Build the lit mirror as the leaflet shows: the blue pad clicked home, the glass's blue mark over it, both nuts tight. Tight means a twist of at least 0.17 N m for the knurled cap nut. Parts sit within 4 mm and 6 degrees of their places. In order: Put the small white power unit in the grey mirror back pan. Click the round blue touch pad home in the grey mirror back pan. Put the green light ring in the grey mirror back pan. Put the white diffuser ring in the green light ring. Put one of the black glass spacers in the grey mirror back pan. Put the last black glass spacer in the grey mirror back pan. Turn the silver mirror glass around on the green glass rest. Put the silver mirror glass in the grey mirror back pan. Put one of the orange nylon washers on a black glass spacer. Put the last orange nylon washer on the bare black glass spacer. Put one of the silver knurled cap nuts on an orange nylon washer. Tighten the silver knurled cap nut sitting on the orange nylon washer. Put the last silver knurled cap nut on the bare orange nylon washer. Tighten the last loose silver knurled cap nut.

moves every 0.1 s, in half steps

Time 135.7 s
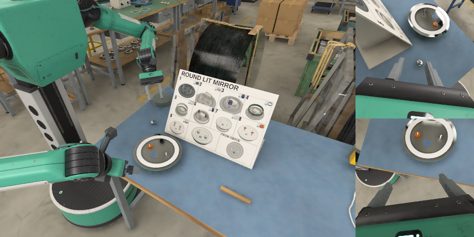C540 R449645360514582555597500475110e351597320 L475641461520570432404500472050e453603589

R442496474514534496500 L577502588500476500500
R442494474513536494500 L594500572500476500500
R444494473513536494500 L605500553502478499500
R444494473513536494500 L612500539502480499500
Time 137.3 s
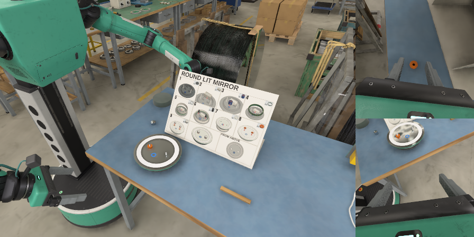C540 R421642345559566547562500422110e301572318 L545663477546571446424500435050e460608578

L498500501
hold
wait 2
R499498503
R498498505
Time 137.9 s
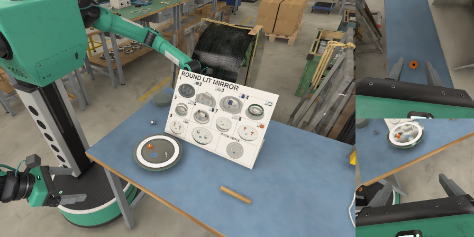C540 R421642345559566547562500422110e301572318 L545664477546571446424500435050e460608577

hold
hold
hold
L498500501
L500504500
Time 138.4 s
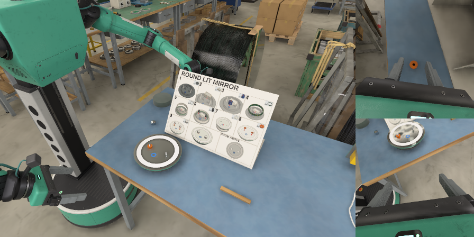C540 R421642345559566547562500422110e301572318 L545664477546571446424500435050e460608577

L501508497
L503508497
L503508497
L504510498
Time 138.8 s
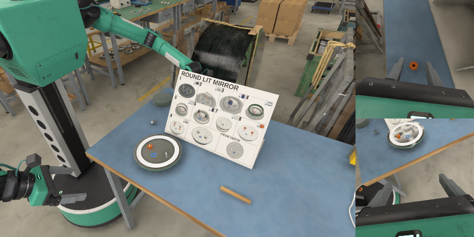C540 R421642345559566547562500422110e301572318 L546666476546571446424500435050e460610576

L501510497
L501508497
L501508497
L501508497
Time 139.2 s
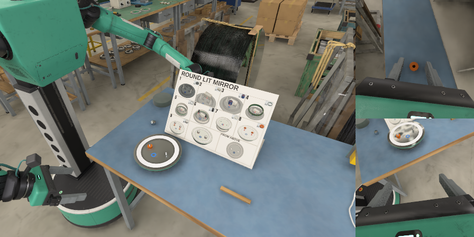C540 R421642345559566547562500422110e301572318 L547668475546571446424500435050e460611574

L502506499
hold
L498500501
L498502501
hold
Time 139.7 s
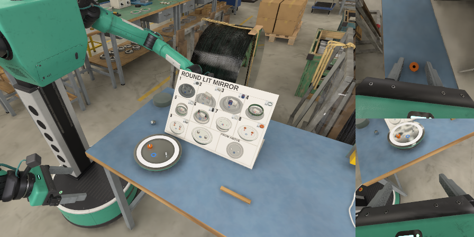C540 R421642345559566547562500422110e301572318 L547669475546570446424500435050e460611574

hold
hold
L499500503500500500460
L498500501500500500460
L499502503500500500460
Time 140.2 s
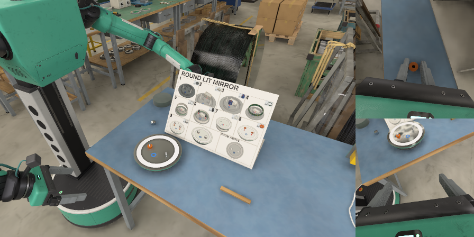C540 R421642345559566547562500422110e301572318 L547669475546570446424500436021e460611574

L502500504500500500474
hold
hold
L498488501
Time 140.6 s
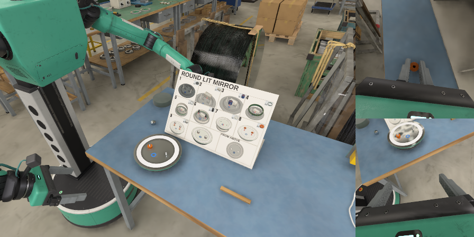C540 R421642345559566547562500422110e301572318 L547669475546570445423500436020e460611574

L498464501
L499432498
R498498501 L497404497
L494388492503498501500e518458511
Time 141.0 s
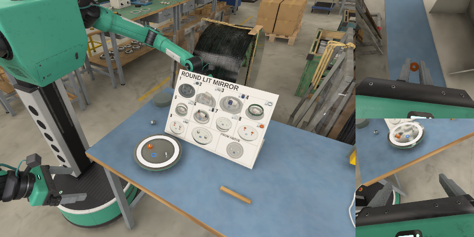C540 R421642345559566547562500422110e301572318 L547657475546570446424500436020e461607576

L491384484
L486388478503498503500
L481390473504498505500
L480390470504498505500
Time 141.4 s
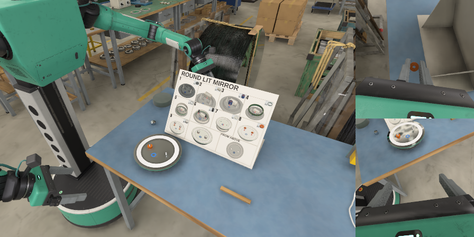C540 R421642345559566547562500422110e301572318 L543631470545573449425500434020e466599577

L477390464504498505500
L476394461504498505500
L475396459504498505500
L469402450504496505500
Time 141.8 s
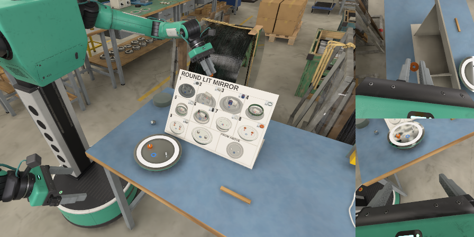C540 R421642345559566547562500422110e301572318 L538609462543576452426500433020e473594570

L465410441504496505500
L458428427504494505500
L452452414504492505500e541484411
L448480405503492503500
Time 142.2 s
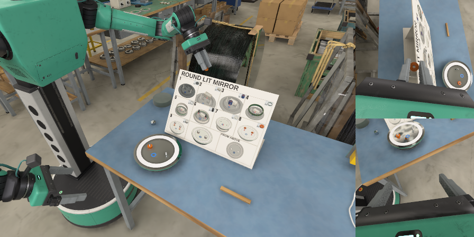C540 R421642345559566547562500422110e301572318 L531597448543579456428500430020e481590555

L450506404503492501500
L449528407500492500500
L450542409
L448550414497500499500
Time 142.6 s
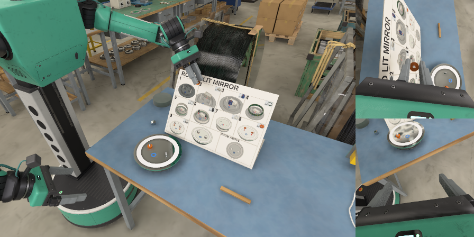C540 R421643345559566547562500422110e301572318 L520602428544580459432500427020e484594537

L447556416497506497500
L442560421497514497500
L438564427496522495500
L438566436494530496500
